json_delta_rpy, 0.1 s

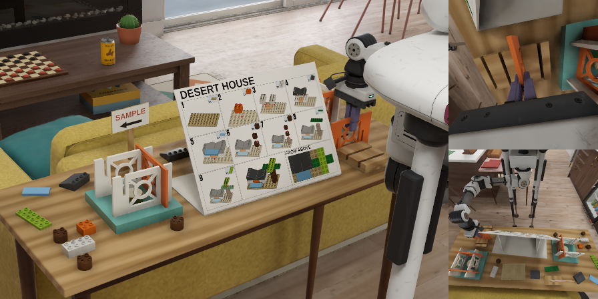R 713 -304 83, 0 1 -100, 100 2 0, 5. Camera -570 1080 933, 72 -53 -45, -58 -81 4

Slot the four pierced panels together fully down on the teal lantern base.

{"arm": {"position": {"x": 0.0, "y": 0.0, "z": 6.3}, "grip": 0.00}}
